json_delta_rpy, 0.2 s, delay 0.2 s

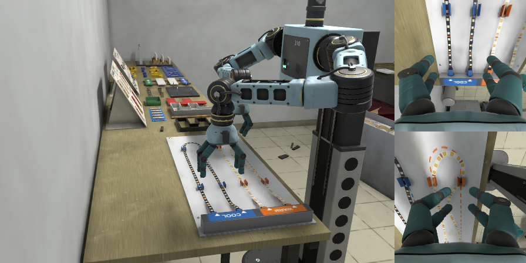R 287 -86 70, 0 0 -100, -100 0 0, 31, tips 18 -24 131, 19 23 131, -19 24 131, -19 -24 131. L 467 320 116, 0 1 -100, -100 -1 0, 93, tips 19 55 131, 19 -54 132, -19 -54 131, -19 55 132. Base. Camera 714 1181 542, -19 -92 -33, -98 20 1

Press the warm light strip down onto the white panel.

{"right": {"position": {"x": 14.3, "y": -11.8, "z": -9.6}, "grip": 0.18, "thumb": {"thumb_x": 0.0, "thumb_y": -0.6, "thumb_z": 1.8}, "index": {"index_x": 0.0, "index_y": 2.7, "index_z": 2.5}, "middle": {"middle_x": 0.0, "middle_y": 2.5, "middle_z": 2.5}, "ring": {"ring_x": 0.0, "ring_y": -2.2, "ring_z": 2.5}}}
